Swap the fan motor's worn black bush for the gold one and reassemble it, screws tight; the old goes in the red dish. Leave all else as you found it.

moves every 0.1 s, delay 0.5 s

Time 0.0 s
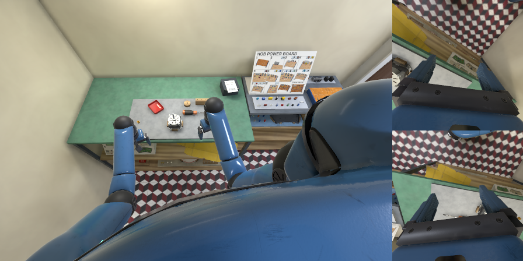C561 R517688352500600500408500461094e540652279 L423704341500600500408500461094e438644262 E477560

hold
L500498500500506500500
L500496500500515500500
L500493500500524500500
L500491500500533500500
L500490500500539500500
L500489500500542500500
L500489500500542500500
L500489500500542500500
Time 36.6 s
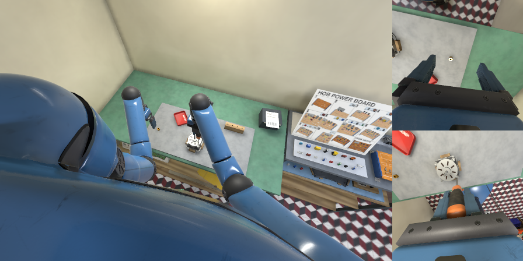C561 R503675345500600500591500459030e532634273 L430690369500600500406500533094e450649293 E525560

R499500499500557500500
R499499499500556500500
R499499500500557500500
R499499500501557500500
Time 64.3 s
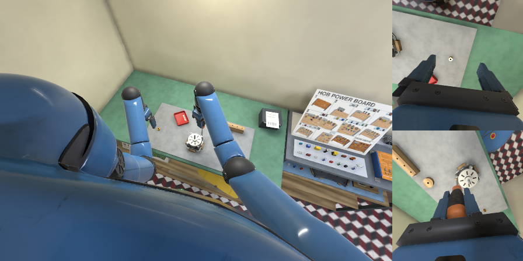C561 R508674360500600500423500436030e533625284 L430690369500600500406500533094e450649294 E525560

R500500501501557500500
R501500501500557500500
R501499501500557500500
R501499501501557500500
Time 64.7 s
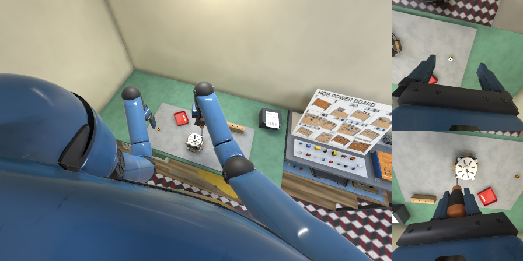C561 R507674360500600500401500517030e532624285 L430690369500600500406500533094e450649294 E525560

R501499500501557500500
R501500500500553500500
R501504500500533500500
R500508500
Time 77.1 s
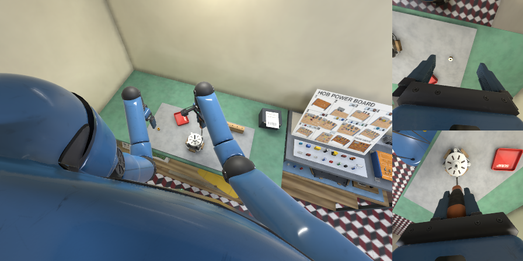C561 R507676361500600500436500577030e532624285 L430690369500600500406500533094e450649294 E525560

R501503499500442500500
R502503499500442500500
R502503500500442500500
R502503500500442500500
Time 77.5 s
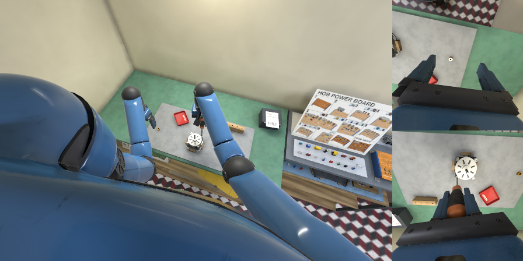C561 R507676360500600500400500501030e532624285 L430690369500600500406500533094e450649294 E525560

R501503500500442500500
R501503500500442500500
R501503501500442500500
R501503501500442500500
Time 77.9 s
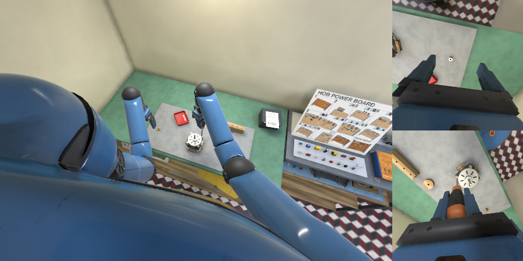C561 R508676360500600500435500424030e533625285 L430690369500600500406500533094e450649294 E525560

R501503501500442500500
R501503501500442500500
R500503501500446500500
R500499501500466500500
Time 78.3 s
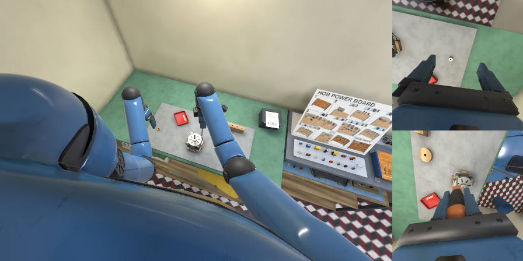C561 R508676360500600500517500401030e533625285 L430690369500600500406500533094e450649294 E525560

R500495500500491500500
R500494499500521500500
R500497498500545500500
R500499498500555500500
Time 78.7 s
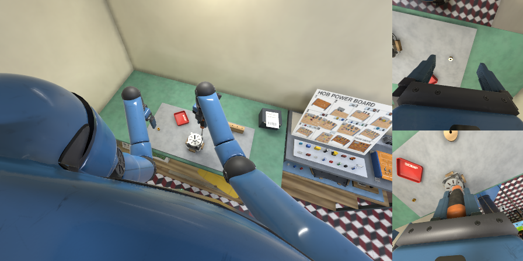C561 R508676361500600500586500449030e533625285 L430690369500600500406500533094e450649294 E525560

R500499498500557500500
R499499499500557500500
R499499499500557500500
R499500499500557500500
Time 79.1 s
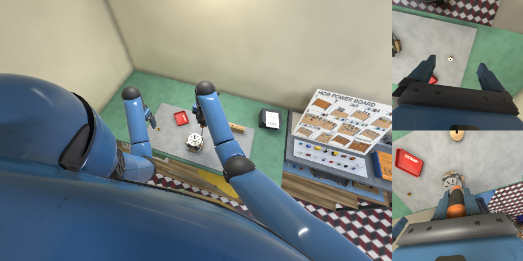C561 R508674360500600500588500452030e533624285 L430690369500600500406500533094e450649293 E525560

R499500499500557500500
R498500499500556500500
R498499500500557500500
R499499500500557500500
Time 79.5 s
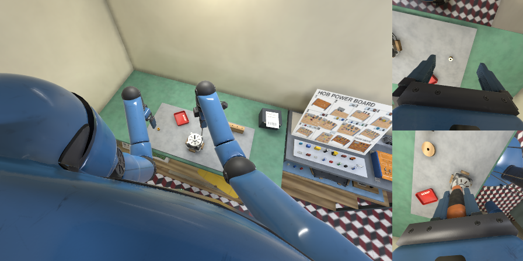C561 R508674360500600500511500401030e533625285 L430690369500600500406500533094e450649294 E525560

R499499500500557500500
R499500501500557500500
R499500501500557500500
R500499501500557500500
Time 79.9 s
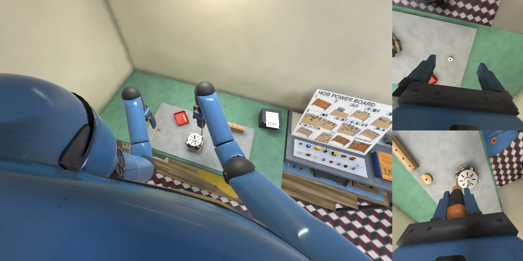C561 R507674359500600500431500427030e533625284 L430690369500600500406500533094e450649294 E525560

R500499501500557500500
R500499501500557499500
R500499501500557499500
R501499501501557500500
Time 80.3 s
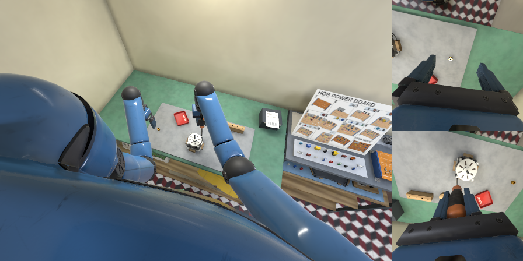C561 R507674360500600500400500506030e532625285 L430690369500600500406500533094e450649294 E525560

R501500501501557500500
R501500501500556500500
R501500500500552500500
R501504500501533500500
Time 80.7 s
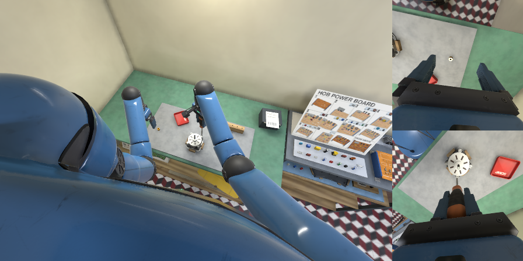C561 R507674360500600500441500581030e532624285 L430690369500600500406500533094e450649294 E525560

R501508500
R500506500500502500500
hold
hold
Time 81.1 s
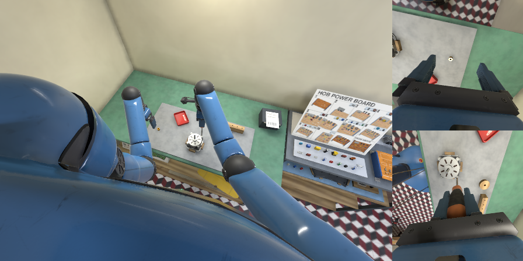C561 R507674361500600500522500597030e532624286 L430690369500600500406500533094e450649294 E525560

hold
R500503499500475500500
R499503499500451500500
R499503499500443500500
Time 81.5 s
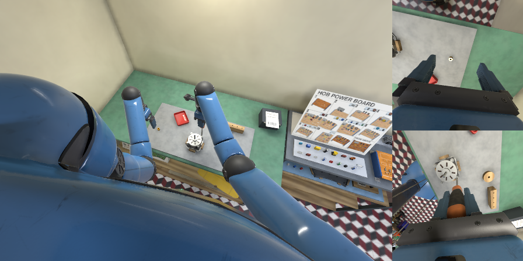C560 R508676361500600500541500591030e532624286 L430690370500600500406500533094e450649294 E525560

R499503499500442500500
R500503498500442500500
R500503498500442500500
R500503499500442500500
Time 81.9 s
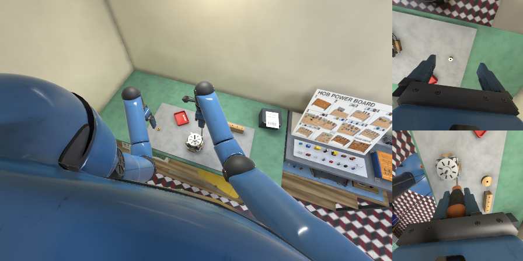C561 R507676361500600500517500599030e532624286 L430690369500600500406500533094e450649294 E525560

R501503499500442500500
R501503499500442500500
R501503499500442500500
R501503499500442500500
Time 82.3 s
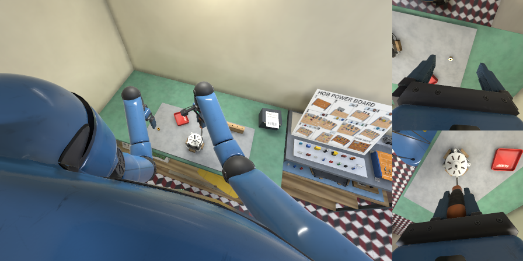C561 R507675361500600500436500577030e532624285 L430690369500600500406500533094e450649294 E525560

R501503499500442500500
R501503499500442500500
R502503500500442500500
R502503500500442500500
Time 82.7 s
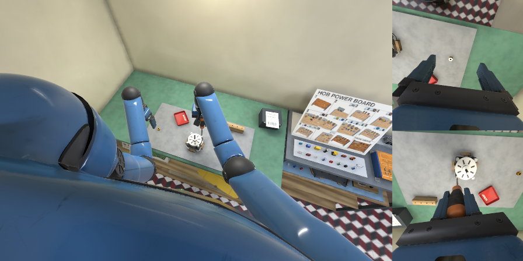C561 R507675360500600500400500501030e532625285 L430690369500600500406500533094e450649294 E525560

R502503500500441500500
R501503501500442500500
R501503501500442500500
R501503501500442500500
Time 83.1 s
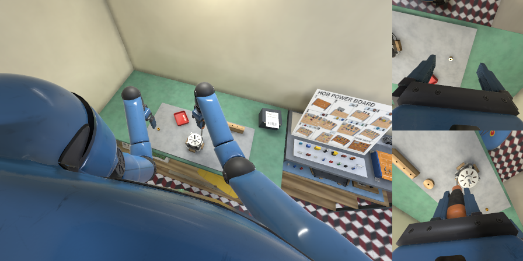C561 R508675360500600500435500424030e533625285 L430690369500600500406500533094e450649294 E525560

R501503501500442500500
R500503501500442500500
R500502501500446500500
R500498501500466500500
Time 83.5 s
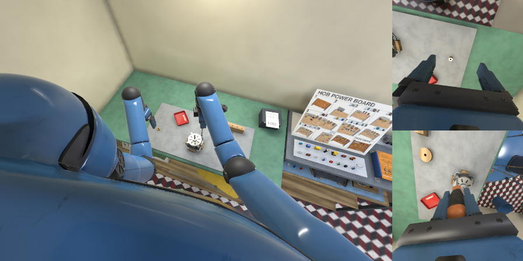C561 R508675360500600500517500401030e533625285 L430690369500600500406500533094e450649294 E525560

R500494500500491500500
R500494499500522500500
R500497498500546500500
R500499498500555500500
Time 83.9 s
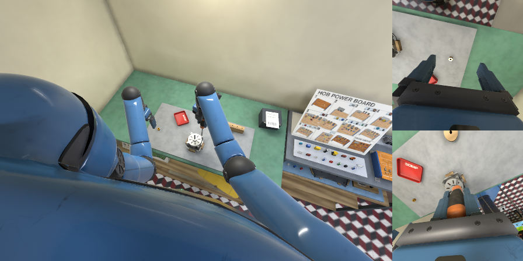C561 R508675361500600500586500449030e533625285 L430690369500600500406500533094e450649294 E525560

R500499498500556500500
R499499499500556500500
R499500499500557500500
R499500499500557500500
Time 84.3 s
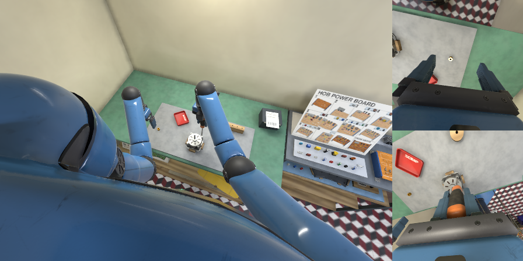C561 R508674360500600500583500444030e533624285 L430690369500600500406500533094e450649293 E525560

R499500499500557500500
R498499499500557500500
R498499499500557500500
R499499500500557500500
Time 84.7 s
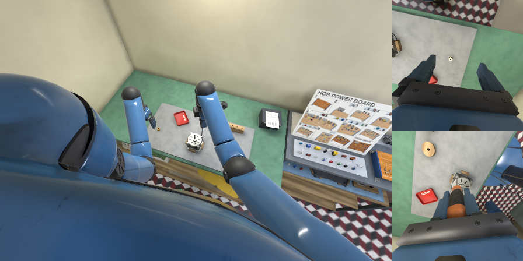C561 R508674360500600500511500401030e533625285 L430690369500600500406500533094e450649294 E525560

R499500501500556500500
R499500501500557500500
R499499501500557500500
R500499501500557500500
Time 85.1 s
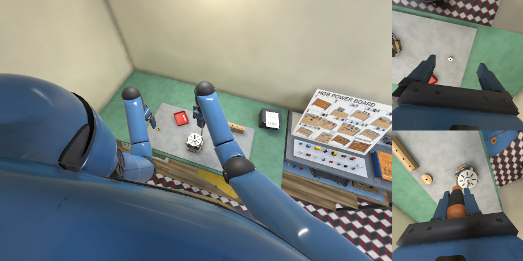C561 R507674359500600500431500428030e533625284 L430690369500600500406500533094e450649294 E525560

R500499501501557499500
R500499501501556499500
R500499501500557500500
R501500501500557500500
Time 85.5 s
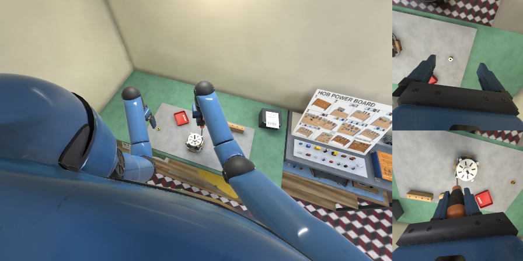C561 R507674360500600500400500506030e532625285 L430690369500600500406500533094e450649294 E525560

R501500501501557500500
R501500501501557500500
R501500500500552500500
R501504500500533500500
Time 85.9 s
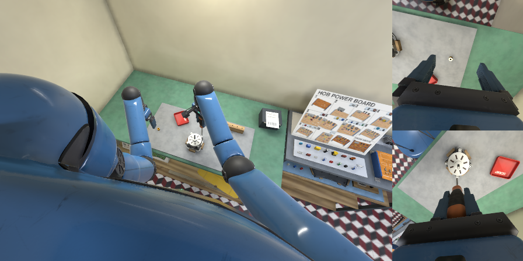C561 R507674360500600500441500580030e532624285 L430690369500600500406500533094e450649294 E525560

R500508500
R500506499
hold
R500503499500500500500
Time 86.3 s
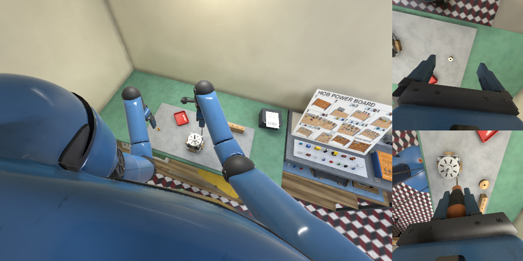C561 R507674361500600500523500597030e532624285 L430690369500600500406500533094e450649294 E525560

hold
R500503500500496500500
R500503500500477500500
R499503499500457500500
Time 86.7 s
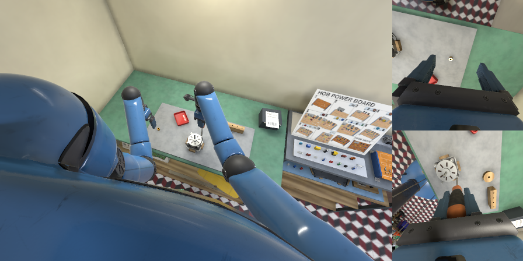C561 R507676361500600500541500591030e532624286 L430690369500600500406500533094e450649294 E525560

R499503499500448500500
R500503499500446500500
R500503499499445500500
R500503499500446500500
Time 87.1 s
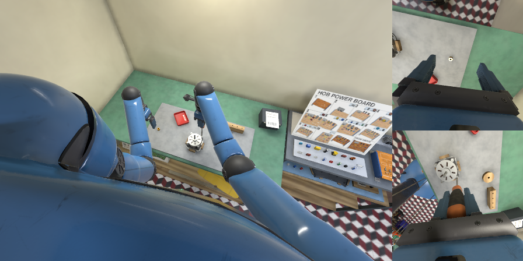C561 R507675361500600500535500594030e532624286 L430690369500600500406500533094e450649294 E525560

R500503498500446500500
R500503498500446500500
R501503499500445500500
R501503499500445500500
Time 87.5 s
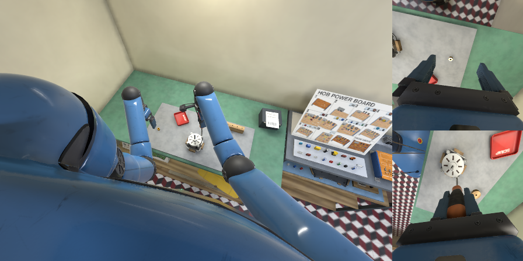C561 R507675361500600500460500591030e532624286 L430690369500600500406500533094e450649294 E525560

R501503499500446500500
R501503499500446500500
R501503499500446500500
R501503500500446500500
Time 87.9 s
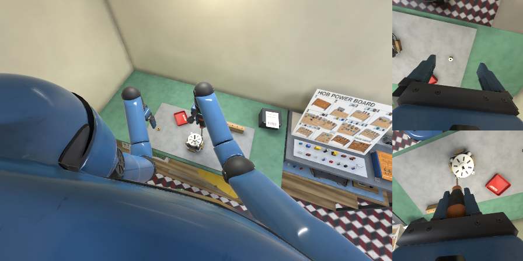C561 R507675360500600500406500533030e532624285 L430690369500600500406500533094e450649294 E525560

R501503500500446500500
R502503500500445500500
R502503500500445500500
R501503500500446500500
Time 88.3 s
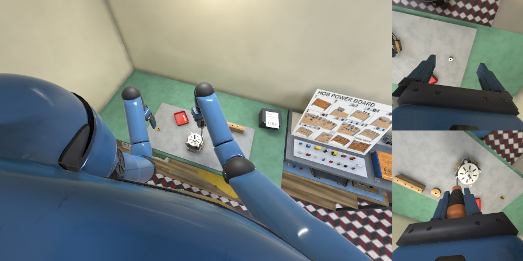C561 R507675360500600500411500454030e533625285 L430690369500600500406500533094e450649294 E525560

R501503501500446500500
R501502501500449500500
R501498500500467500500
R500494500500485500500
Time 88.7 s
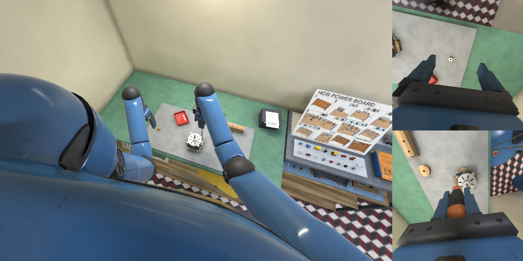C561 R508675360500600500473500404030e533625285 L430690369500600500406500533094e450649294 E525560

R500491500
R500492500500503500500
R499495499500524500500
R497498499500545500500
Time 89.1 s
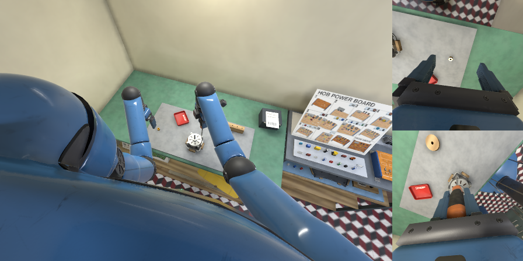C561 R508675360500600500545500411030e533625285 L430690369500600500406500533094e450649294 E525560

R494499500500553500500
R493499502500553500500
R491499502500553500500
R490500502500552500500
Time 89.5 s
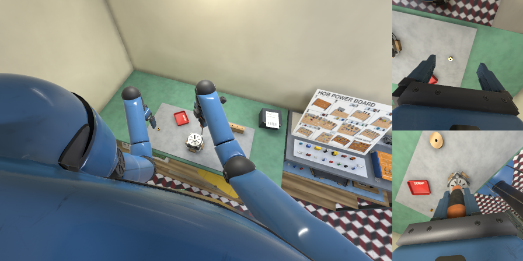C561 R508673360500600500545500411030e533625285 L430690369500600500406500533094e450649294 E525560

R489500503500552500500
R488499504501553500500
R488499504501553500500
R488500504500553500500
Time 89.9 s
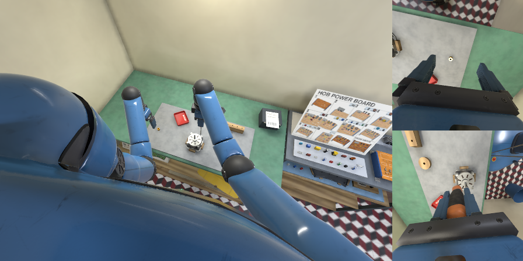C561 R506672360500600500468500405030e532624285 L430690369500600500406500533094e450649294 E525560

R488499504500552500500
R488499504501552500500
R490499505501553500500
R491499504500553500500
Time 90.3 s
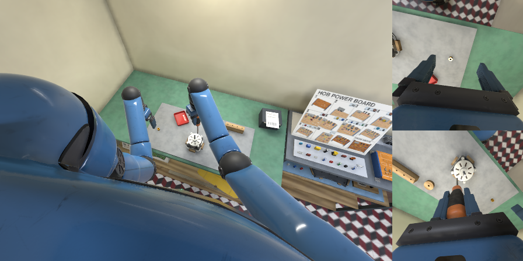C561 R501672362500600500409500458030e529621287 L430690369500600500406500533094e450649294 E525560

R492499503500552500500
R494499503501552500500
R496499503501553500500
R498500502500553500500
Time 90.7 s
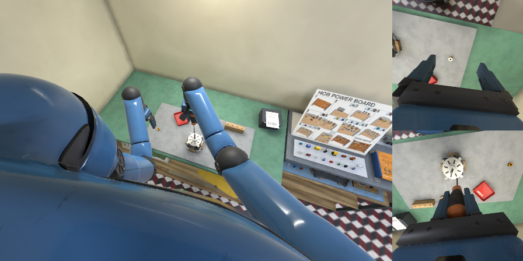C561 R495672364500600500407500536030e526617290 L430690369500600500406500533094e450649294 E525560

R500503501501552500500
R501507501501549500500
R501510500500530500500
R500510500500510500500
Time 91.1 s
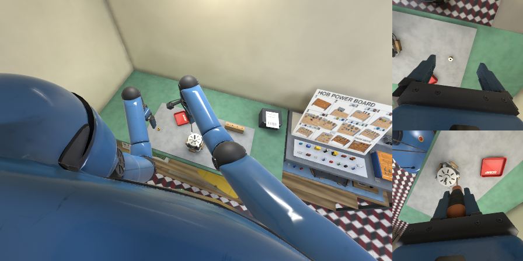C561 R492672366500600500462500592030e524612292 L430690369500600500406500533094e450649294 E525560

R500506499
hold
hold
hold
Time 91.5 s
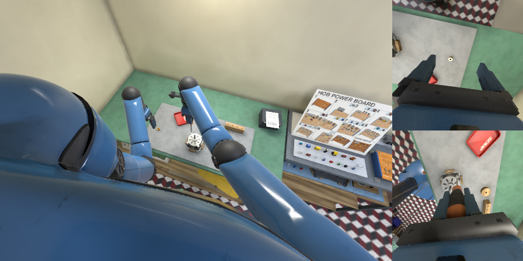C561 R492675366500600500534500594030e523611293 L430690369500600500406500533094e450649294 E525560

R500503500500476500500
R499503499500452500500
R499503499500443500500
R499503499500442500500
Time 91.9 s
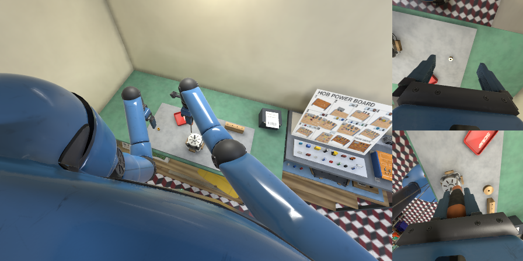C560 R492676366500600500537500593030e523611293 L430690369500600500406500533094e450649294 E525560

R500502499500443500500
R500503499500443500500
R500502499500442500500
R500502498500442500500
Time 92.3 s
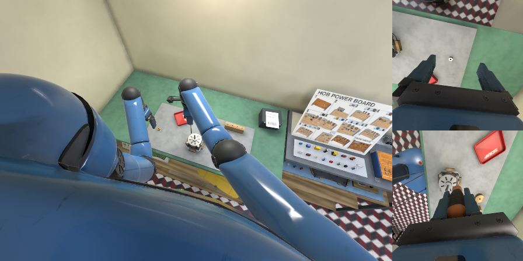C561 R492676366500600500492500600030e523611293 L430690369500600500406500533094e450649294 E525560

R501503499500443500500
R501503499500442500500
R501503499500442500500
R501502499500443500500
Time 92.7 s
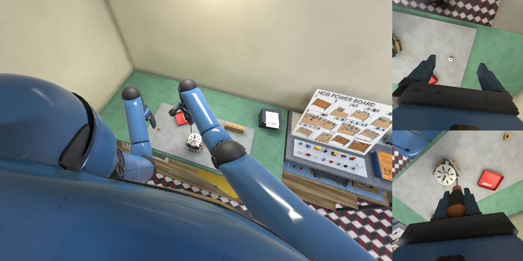C561 R492676366500600500419500559030e523611293 L430690369500600500406500533094e450649294 E525560

R502502499500443500500
R502502500500442500500
R502502500500442500500
R501503500500443500500
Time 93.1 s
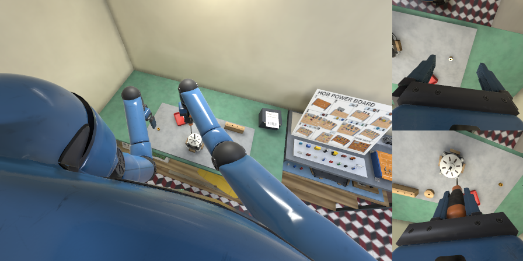C561 R492676365500600500403500476030e523612292 L430690369500600500406500533094e450649294 E525560

R501502501500443500500
R501502501499442500500
R501503501499442500500
R501503501500443500500
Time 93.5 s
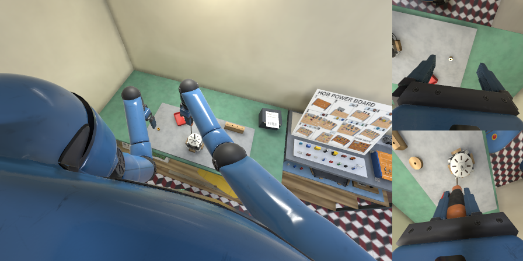C561 R493676365500600500456500410030e524613291 L430690369500600500406500533094e450649294 E525560

R500503501500443501500
R500502501500446500500
R500498500500467500500
R500494500500492500500
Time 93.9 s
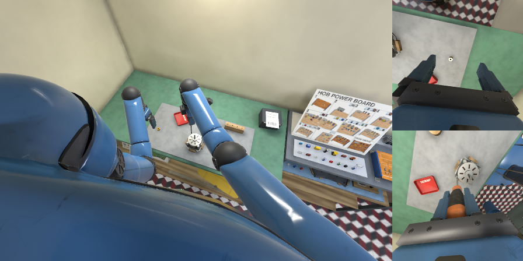C561 R493676365500600500540500408030e524613292 L430690369500600500406500533094e450649294 E525560

R500494499500521500500
R500497498500545500500
R500499497500555500500
R500499498500557500500
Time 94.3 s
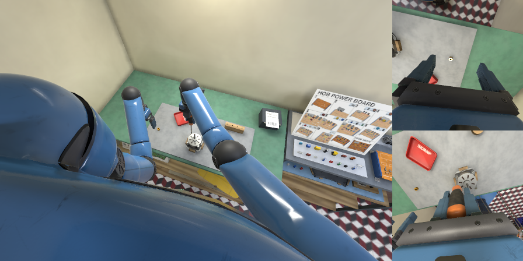C561 R493676366500600500593500463030e524612293 L430690369500600500406500533094e450649294 E525560

R499499499500557500500
R499499499500557500500
R499499499500556500500
R499500499500556500500
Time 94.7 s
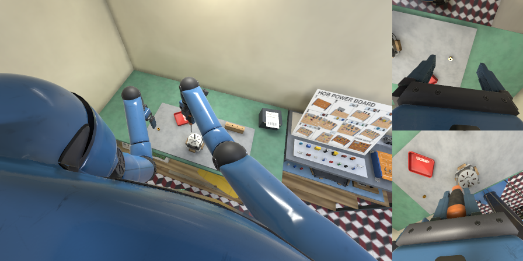C561 R493675365500600500577500437030e524612292 L430690369500600500406500533094e450649293 E525560

R498499499500557500500
R498499500500557499500
R499499501500557499500
R499500501501557500500
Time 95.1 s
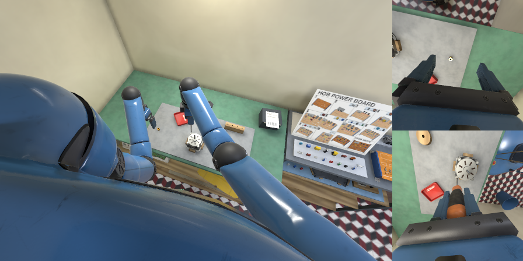C561 R493674365500600500490500401030e524613291 L430690369500600500406500533094e450649294 E525560

R499500500501557500500
R500500500500557500500
R500499501500557500500
R500499501500556500500
